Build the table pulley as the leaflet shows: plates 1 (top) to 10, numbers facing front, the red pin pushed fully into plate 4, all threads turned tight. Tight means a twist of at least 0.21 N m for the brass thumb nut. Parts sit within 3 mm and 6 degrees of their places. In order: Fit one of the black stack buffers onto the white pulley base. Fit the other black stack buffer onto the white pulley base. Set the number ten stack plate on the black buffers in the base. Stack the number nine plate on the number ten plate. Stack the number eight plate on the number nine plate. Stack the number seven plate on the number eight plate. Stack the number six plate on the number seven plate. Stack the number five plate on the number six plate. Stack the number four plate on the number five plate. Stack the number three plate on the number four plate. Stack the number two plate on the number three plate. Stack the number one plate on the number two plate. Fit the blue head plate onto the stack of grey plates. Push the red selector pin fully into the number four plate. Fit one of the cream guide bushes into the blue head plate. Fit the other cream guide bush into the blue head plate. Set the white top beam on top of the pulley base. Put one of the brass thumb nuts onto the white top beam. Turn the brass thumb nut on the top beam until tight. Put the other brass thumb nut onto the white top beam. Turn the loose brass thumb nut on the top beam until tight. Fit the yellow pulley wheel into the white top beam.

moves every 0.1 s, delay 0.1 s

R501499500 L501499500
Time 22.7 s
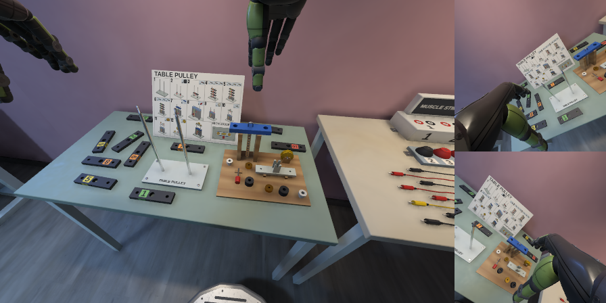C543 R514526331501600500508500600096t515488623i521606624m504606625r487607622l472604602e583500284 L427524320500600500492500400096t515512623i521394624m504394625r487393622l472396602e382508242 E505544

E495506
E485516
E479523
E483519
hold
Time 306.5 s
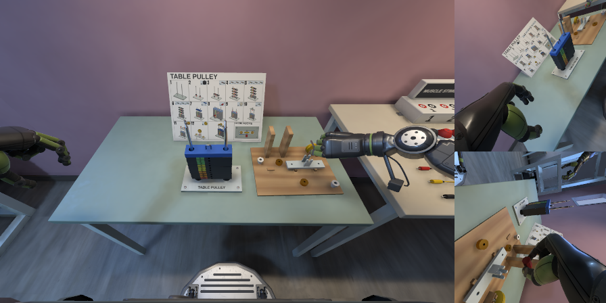C548 R577609345491576564400494493005t515533624i515562625m506545563r490543556l478542551e633558251 L401575305499600500457500410053t515487625i524420625m506419625r490460566l479460559e368561221 E500549

hold
R497497499
hold
hold
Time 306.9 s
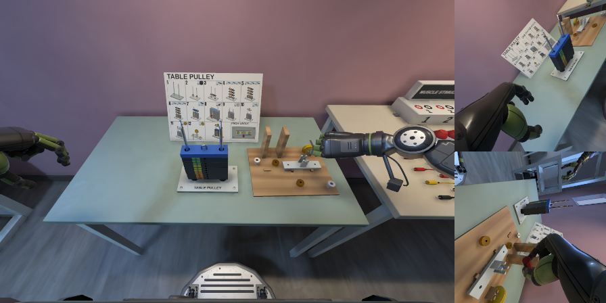C548 R578608346491576564400495492005t515533624i515562625m506545563r490543556l478542551e635558251 L402576305500600500457500409053t515487625i524420625m506419625r490460566l479460559e370561221 E500549

hold
hold
hold
hold
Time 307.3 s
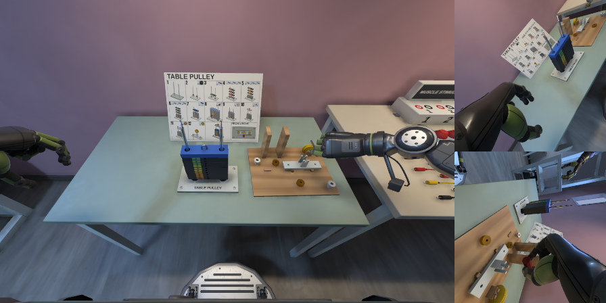C548 R578608346491576564400495493005t515533624i515562625m506545563r490543556l478542551e633558251 L402576305500600500457500410053t515487625i524420625m506419625r490460566l479460559e369561221 E500549

R491499497
R481500493
R465501487500501500500
R452501482
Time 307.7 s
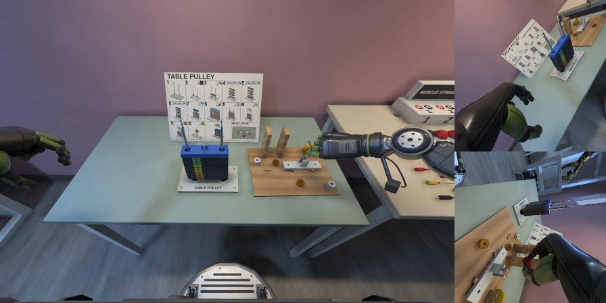C548 R574608344491576564400495493005t515533624i515562625m506545563r490543556l478542551e634558251 L402576305500600500457500410053t515487625i524420625m506419625r490460566l479460559e369561221 E500549

R444500479500501500500
R442500478
R440501477500501501500
R439502477
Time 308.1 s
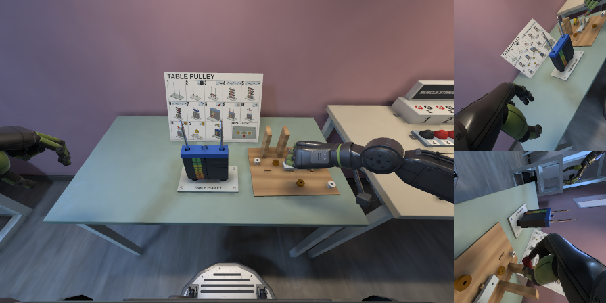C548 R548609334493576564400495494005t515533624i515562625m506545563r490543556l478542551e631562260 L402576305500600500457500410053t515487625i524420625m506419625r490460566l479460559e369561221 E500549

R439502477499502500500
R441501478
R441500479500502501500e462533547
R440500480501502501500
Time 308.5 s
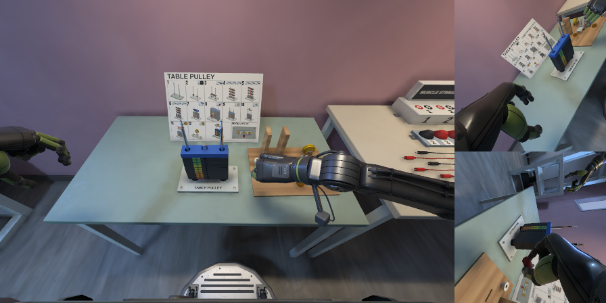C548 R525610325494577564400495496005t515533624i515562625m506545563r490543556l478542551e623572274 L402576305500600500457500410053t515487625i524420625m506419625r490460566l479460559e369561221 E500549

R439497484
R440494489500500500500
R446493496500499500500
R454495500t500511497
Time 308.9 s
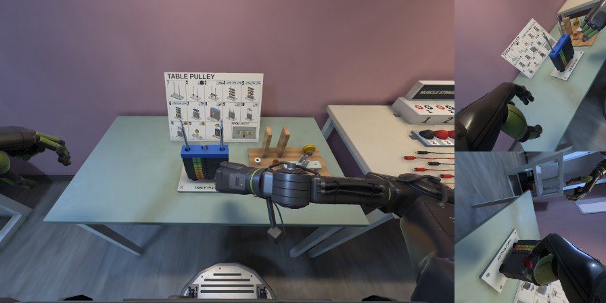C548 R495608318494576564400495497005t515533624i515562625m506545563r490543556l478542551e593587298 L402576305500600500457500410053t515487625i524420625m506419625r490460566l479460559e369561221 E500549

R471499501500499501500
R486502500
R496503500500499500500
hold
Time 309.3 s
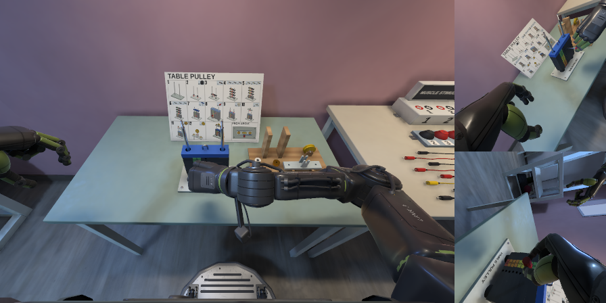C548 R484608319494576564400495496005t514534624i515562625m506545563r490543556l478542551e585589301 L402576305500600500457500410053t515487625i524420625m506419625r490460566l479460559e370561221 E500549

hold
hold
R501502501
R501506502501501501500
